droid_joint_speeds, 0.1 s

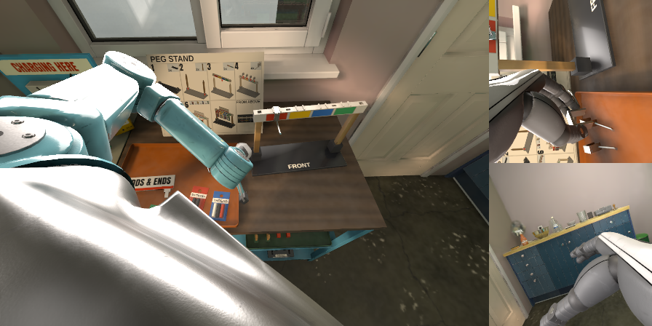R joints -53 13 28 109 40 23 62, 232 -493 101, 93 16 -34, 25 -93 25, 96, tips 15 -12 123, 21 106 124, 4 106 125. L joints 73 51 -112 133 16 -105 77, 358 304 98, -4 60 -80, -100 1 6, 24, tips 15 -24 125, 22 -63 126, 4 -64 125. Torso joints 358. Base. Head 38 55. Camera 107 44 603, 45 35 -82, 62 -79 0

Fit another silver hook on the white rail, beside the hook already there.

[-0.01, 0.00, 0.00, 0.00, 0.00, 0.01, 0.00, 0.00, 0.000, 0.000, 0.000, 0.000, 0.000, 0.000, 0.000, 0.000, 0.000, 0.36, 0.25, 0.18, 0.21, 0.51, 0.53, -0.73, 0.90, 0.000, 0.000, 0.000, 0.000, 0.000, 0.000, 0.000, 0.000, 0.000, 0.000, 0.000, 0.000, 0.00, 0.00, 0.00]
